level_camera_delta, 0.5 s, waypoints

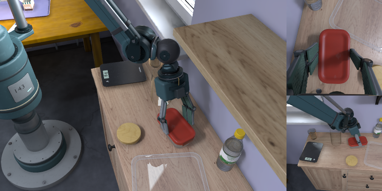R 146 815 608, 18 94 -30, -86 1 -51, 97. Camera 896, 1 73 68, 100 -2 0

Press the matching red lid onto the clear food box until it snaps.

R501517498500500500492
